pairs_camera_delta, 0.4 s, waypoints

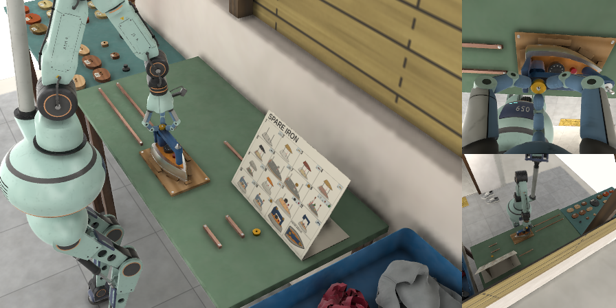R -234 -89 1881, 0 78 63, 7 63 -77, 28, tips 0 -22 132, 19 11 132, -20 11 133. Base. Camera 1246, 0 -78 -63

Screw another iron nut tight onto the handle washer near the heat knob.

position x=+0 y=+0 z=+0 rotation rx=-0.1 ry=-40.0 rz=-32.6 grip=+1 thumb thumb_x=+0 thumb_y=-1 thumb_z=-1 index index_x=+1 index_y=+1 index_z=+1 middle middle_x=+1 middle_y=+0 middle_z=+0 | base forward=+0 left=+0 turn_left=+0.0
